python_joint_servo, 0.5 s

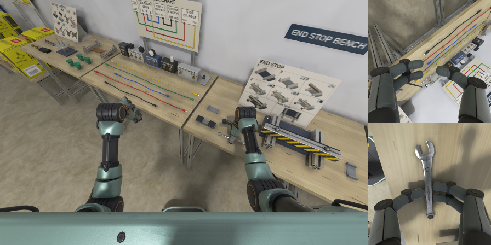R joints 17 4 82 2 -95 26, 530 -278 862, 8 -4 -100, 89 -45 9, 15, tips 0 -18 130, 12 14 131, -12 14 131. L joints 9 2 115 0 -79 -149, 592 250 1037, 70 2 -72, 61 50 61, 23, tips 0 21 130, 12 -19 131, -12 -19 130. Torso joints 820. Base. Head 0 54. Camera 127 0 1572, 58 0 -81, 0 -100 0
right.servo_j([0.300, 0.078, 1.439, 0.033, -1.658, 0.453])
right.gripper.move(0.015)
right.move_thumb(0.000, -0.018, 0.130)
right.move_index(0.012, 0.014, 0.131)
right.move_middle(-0.012, 0.014, 0.131)
left.servo_j([0.149, 0.035, 2.007, 0.008, -1.384, -2.598])
left.gripper.move(0.023)
left.move_thumb(0.000, 0.021, 0.130)
left.move_index(0.012, -0.019, 0.131)
left.move_middle(-0.012, -0.019, 0.130)
torso.move(0.820)
base.move(0.000, 0.000, 0.000)
head.move(-0.001, 0.948)

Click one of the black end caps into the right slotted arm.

right.servo_j([0.476, -0.060, 1.356, -0.124, -1.777, 0.500])
right.gripper.move(0.028)
right.move_thumb(0.000, -0.023, 0.130)
right.move_index(0.012, 0.022, 0.131)
right.move_middle(-0.012, 0.022, 0.131)
left.servo_j([0.150, 0.036, 2.005, 0.009, -1.384, -2.598])
head.move(-0.003, 0.947)
